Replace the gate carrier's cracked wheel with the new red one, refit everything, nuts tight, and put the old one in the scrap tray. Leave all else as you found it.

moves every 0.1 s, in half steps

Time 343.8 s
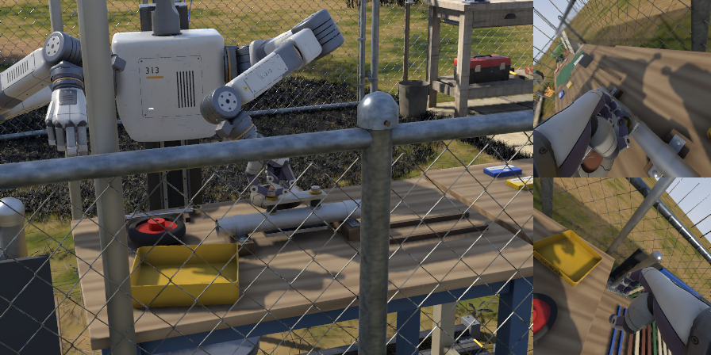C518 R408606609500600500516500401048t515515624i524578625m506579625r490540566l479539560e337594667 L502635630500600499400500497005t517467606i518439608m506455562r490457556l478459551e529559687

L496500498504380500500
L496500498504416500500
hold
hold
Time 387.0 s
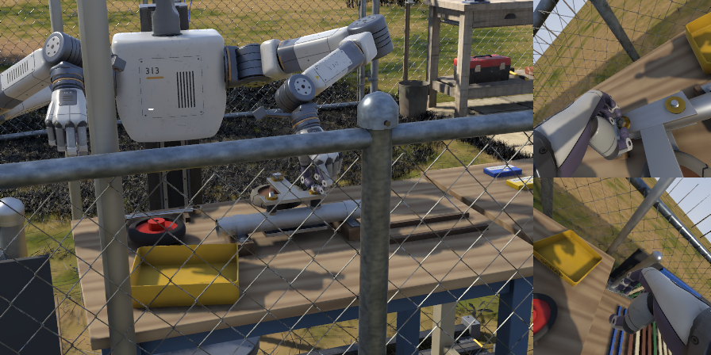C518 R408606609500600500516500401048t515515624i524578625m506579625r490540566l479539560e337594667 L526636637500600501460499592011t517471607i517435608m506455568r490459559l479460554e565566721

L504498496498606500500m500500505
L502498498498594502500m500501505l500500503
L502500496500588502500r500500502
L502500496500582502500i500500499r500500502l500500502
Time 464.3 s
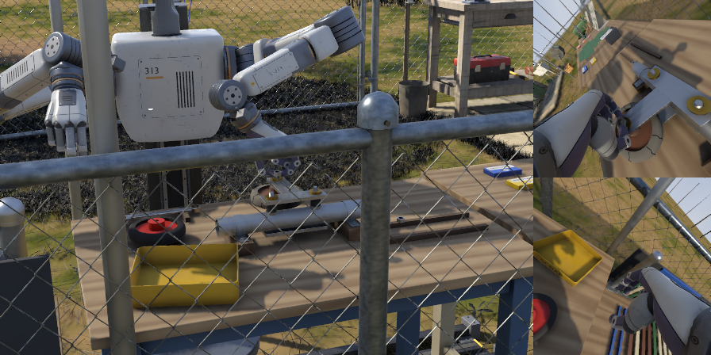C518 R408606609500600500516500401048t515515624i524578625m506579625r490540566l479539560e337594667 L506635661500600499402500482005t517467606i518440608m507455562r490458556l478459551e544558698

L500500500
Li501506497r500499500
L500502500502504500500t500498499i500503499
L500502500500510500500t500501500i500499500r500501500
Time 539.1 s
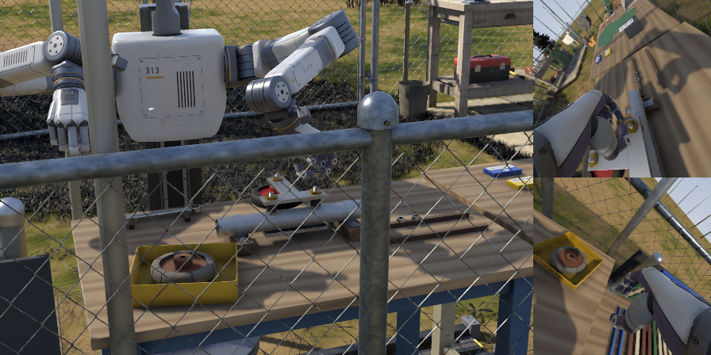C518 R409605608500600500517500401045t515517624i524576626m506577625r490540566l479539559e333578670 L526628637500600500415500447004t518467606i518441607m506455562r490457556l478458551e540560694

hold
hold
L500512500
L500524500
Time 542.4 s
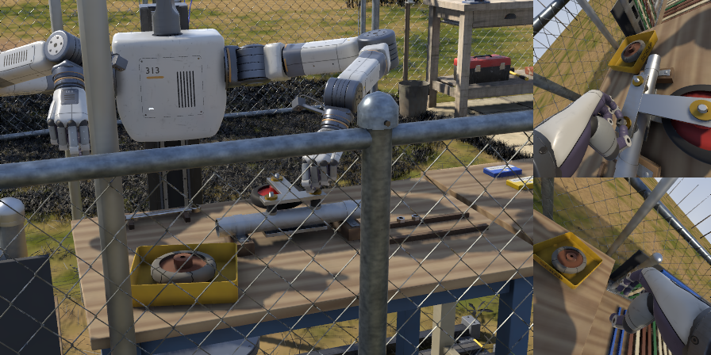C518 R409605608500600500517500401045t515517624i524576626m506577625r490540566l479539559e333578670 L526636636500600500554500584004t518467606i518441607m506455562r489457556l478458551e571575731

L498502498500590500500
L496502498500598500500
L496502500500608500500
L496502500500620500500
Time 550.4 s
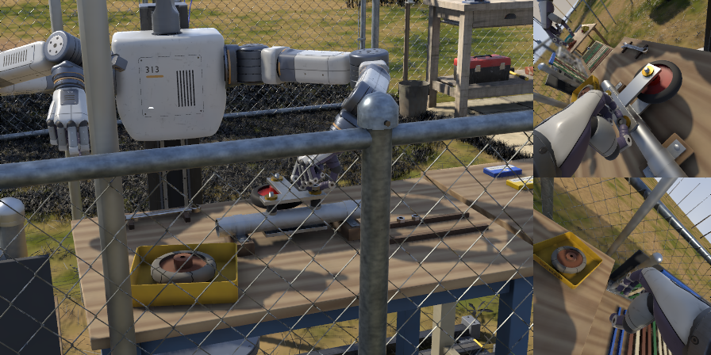C518 R409605608500600500517500401045t515517624i524576626m506577625r490540566l479539559e333577670 L526636636501600499600499497004t519467606i518440608m507455563r490458556l478458551e564584713

L498500500502634502500
L498500502502636500500e409496398
L498500502504630500500
L498500502504624500500e419472432
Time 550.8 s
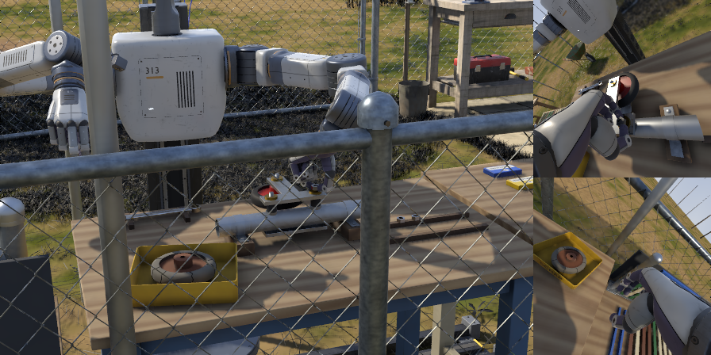C518 R409605608500600500517500401045t515517624i524576626m506577625r490540566l479539559e333577670 L525636636500600499562499421004t518467606i518440608m507455563r490458556l478459551e548584695

L498500502502622498500e429448449
L500500502502628498500e440432467
L500500502502606498500
L500500502504562498500
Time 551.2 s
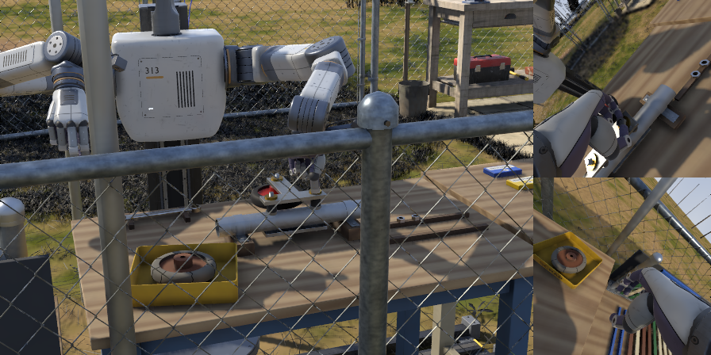C518 R409605608500600500517500401045t515517624i524576626m506577625r490540566l479539559e333578670 L525636637500600499493499400004t518467606i518440608m507455563r490458556l478458551e538574688

L500500500
hold
L500500500500500500500
Lt499496498i501506497r500499500
L500498500500494500500t500499499i501502499
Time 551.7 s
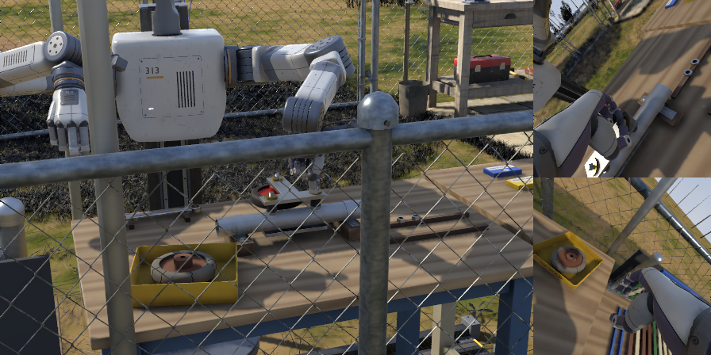C518 R409605608500600500517500401045t515517624i524576626m506577625r490540566l479539559e333578670 L525636637500600500489500401004t518467606i518440608m507455563r490458556l478458551e537574688

L500498500500480500500t500501500i500499500r500501500
L500498498500442500500t500504501i499497500r500501500e506508504
L500498498500400500500t500504500i499497500
L502500498500374500500e543514528
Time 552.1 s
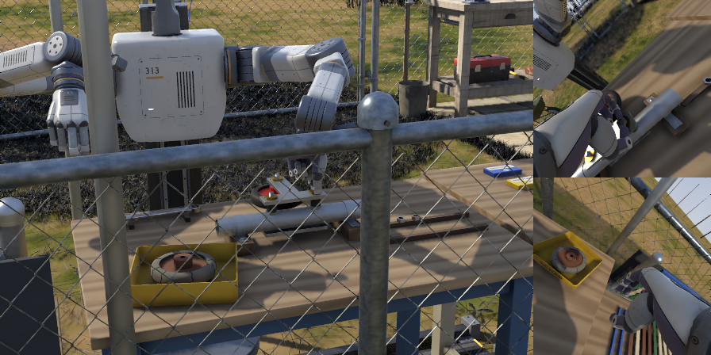C518 R409606607500600500517500401045t515517624i524576626m506577625r490540566l479539559e333578670 L525636636501600500523500403009t518470607i518437608m507455563r490458556l478459551e538575689

L504500498500368502500t500501499
L504500498498366502500i500499500e581496568
L502500498498368502500m500501503r500501502l500501501
L502498500498366500500m500501505l500501503e589482600
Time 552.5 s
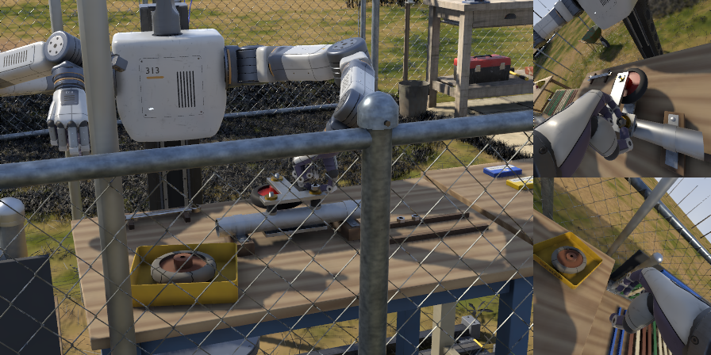C518 R409605607500600500517500401045t515517624i524576626m506577625r490540566l479539559e333578670 L526636636501600500589499455011t518471606i518436608m507456563r490459556l478459551e552576700

L502500500500368502500i500499500l500501503
L504498502498370502500r500500502
L504500502498372500500m500500502l500500502
L502498502498384500500r500500502
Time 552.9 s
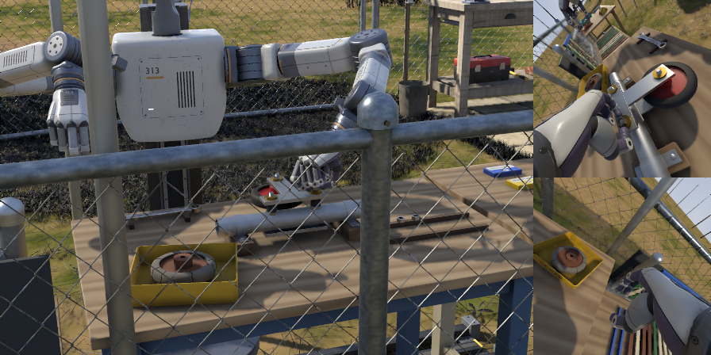C518 R409605607500600500517500401045t515517624i524576626m506577625r490540566l479539559e333578670 L527636636501600501592499539011t518471606i518435608m506456568r490459559l478460554e566573720

L498498502496400500500m500500502r500500502
L498498500498412500500m500500503r500501503l500500502
L498500500498420500500m500500503r500501503
L500500502498426502500m500500503r500501503
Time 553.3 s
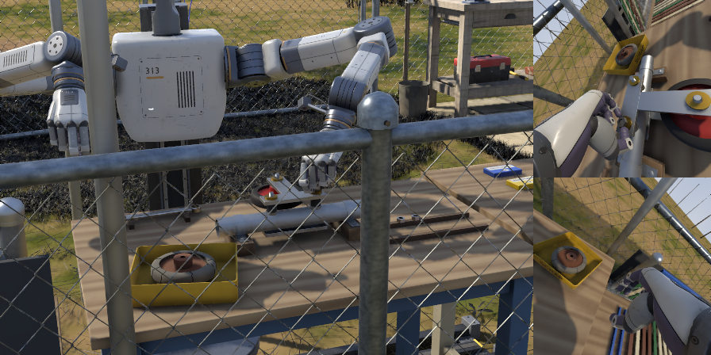C518 R409605608500600500517500401045t515517624i524576626m506577625r490540566l479539559e333578670 L527636636501600500552499585011t518471606i518435608m506457571r490460562l478460556e569567729

L500500504500432502500m500500503r500500503l501501503e492464508
L500500502500430500500e496486500
L500500500502422500500r500499502e502514492
L500500500500414500500l500500501e503536482
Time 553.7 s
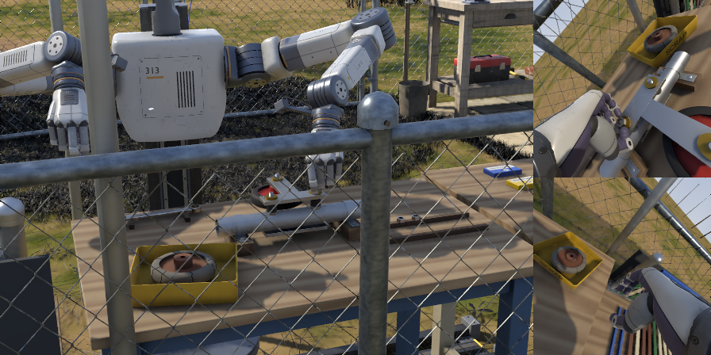C518 R409605608500600500517500401045t515517624i524576626m506577625r490540566l479539559e333578670 L526636637500600500516500599011t518471606i518435608m506457574r490460565l479461559e568563730

L502500500500406500500e500546468
L500500500500392500500
L498500500500376500500
L496500500500370498500
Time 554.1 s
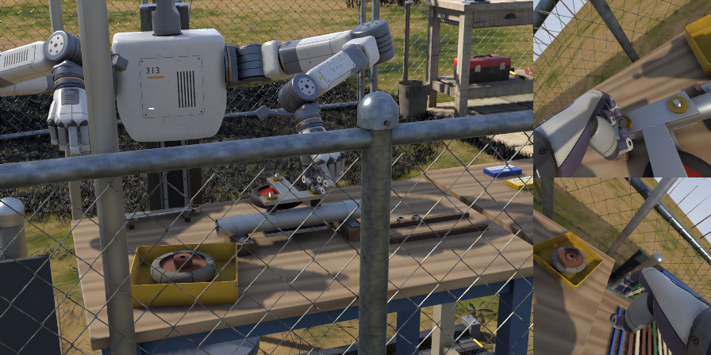C518 R409605608500600500517500401045t515517624i524576626m506577625r490540566l479539559e333578670 L527636637499600500452499588011t518471606i518435608m506457574r491460566l478461559e565568720

L496500502500368498500
L498500502502366498500e419484400
L498500502502364500500
L496500500502364500500e422500420
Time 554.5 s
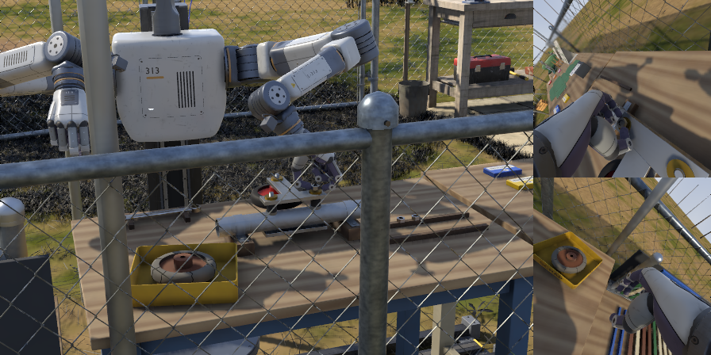C518 R409605608500600500517500401045t515517624i524576626m506577625r490540566l479539559e333578670 L526636637500600499400500508011t518471606i518435608m506457574r491460566l478461559e552566702

L496502500502374500500e431500437
L496500498502414500500
hold
hold
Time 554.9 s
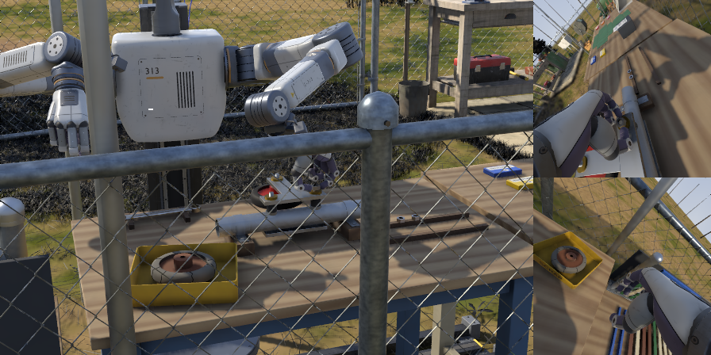C518 R409606607500600500517500401045t515517624i524576626m506577625r490540566l479539559e333578670 L526636637500600500413500451011t518471606i518435608m506457574r491460566l478461559e542567693

L502500502
hold
Lt500495501i501505500
L500500500500502500500
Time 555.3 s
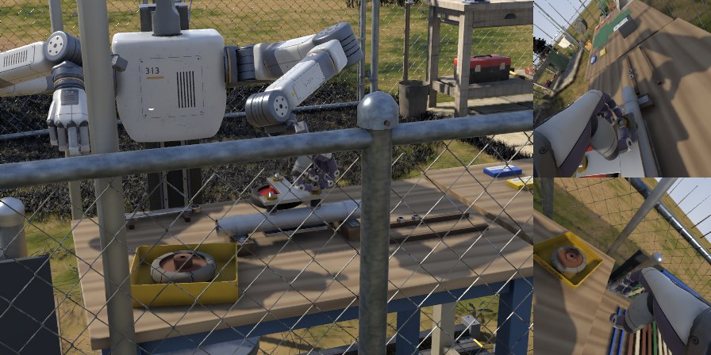C518 R409605607500600500517500401045t515517624i524576626m506577625r490540566l479539559e333578670 L526636637500600500413500451010t518471606i518436608m506457574r491460566l478461559e542567693

L500500500i500505500
L500500500500504500500t499502500i500505500
L500500500500506500500t500500498i500502498
L500500500500510500500t500497497i501504497m500500497r500500497l501500498
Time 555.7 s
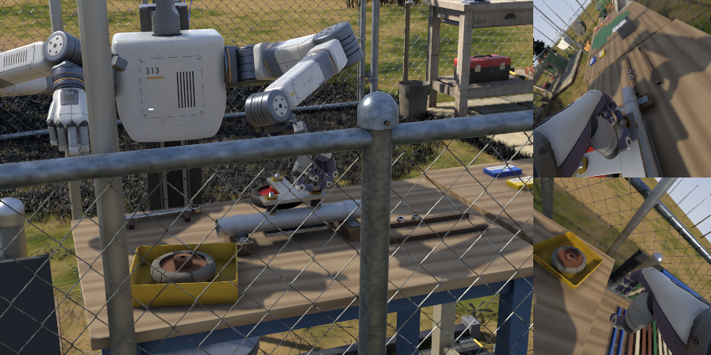C518 R409605608500600500517500401045t515517624i524576626m506577625r490540566l479539559e333578670 L526636637500600500412500453006t517470607i518440608m507457574r491460566l478461559e543567694

L500500500500536500500t501493496i501505496
L502500500500580500500t500494498m500500497l501500497e534478536
L504500500500616500500t500494498i501507497m500500497r499500497
L504498500500630500500m500500497l500500498e566478575
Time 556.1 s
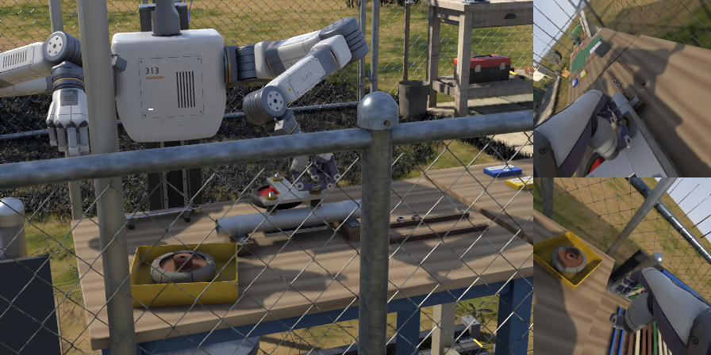C518 R409606607500600500517500401045t515517624i524576626m506577625r490540566l479539559e333578670 L526636637500600500401500485004t518467605i518440607m507457571r491460563l479461557e548564699

L504500500500632500500m500500497r500500497l500500498
L504500498500632500500m500500497r500500497l500500498e577504596
L504500498500630500500
L502500498500630502500m500500497r500499497l500499498e565524599
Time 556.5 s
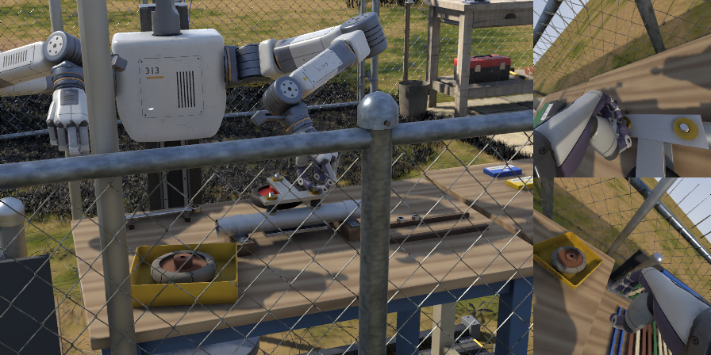C518 R409605608500600500517500401045t515517624i524576626m506577625r490540566l479539559e333578670 L526636637500600501433500574004t518467606i518440607m507456567r490460559l479460554e562564716

L502500498500620502500
L502500498498606502500m500500497l500499498
L502500498498592502500e524520547
L502500498498584502500m500499498r500499499l500499499
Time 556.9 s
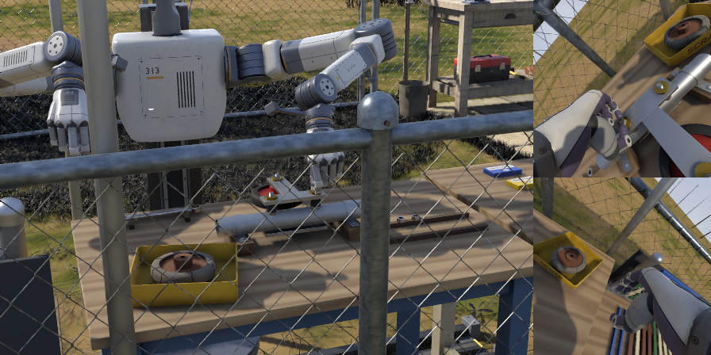C518 R409605607500600500517500401045t515517624i524576626m506577625r490540566l479539559e333578670 L526636636500600500492500600004t518467606i518440607m507456564r490459557l478459552e570569730

L502500498500582502500
L502500498500580502500e510546504
L500500496500580502500m500499500r499499499e508560494
L500500498500584502500
